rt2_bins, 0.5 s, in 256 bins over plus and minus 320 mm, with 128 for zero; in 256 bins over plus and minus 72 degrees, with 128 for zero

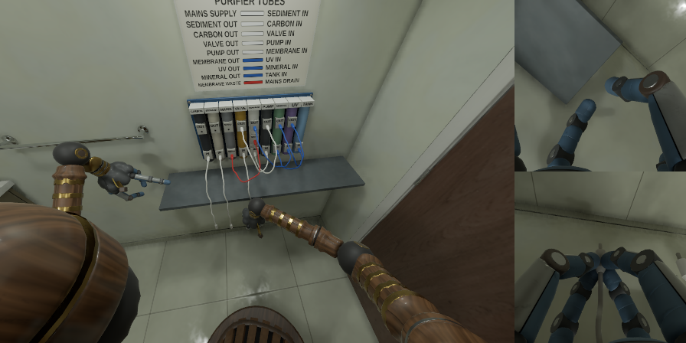R 619 193 651, 24 18 -96, 17 96 22, 9, tips 0 -14 179, 15 0 179, 0 15 179, -14 -1 179. L 470 671 979, 33 -13 -94, -91 -32 -27, 24, tips 0 22 179, 146 0 158, 0 -22 179, -146 0 157. Base. Head 15 44. Camera 114 26 1586, 69 19 -70, 26 -97 0

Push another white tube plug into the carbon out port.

0 126 127 132 125 126 132 255 128 129 128 127 128 127 128 127 128 129 128 127 128 128 128 128 128 128 223 128 128 128 128 128 128 128 128 128 128 128 128 128 128 128 128 128
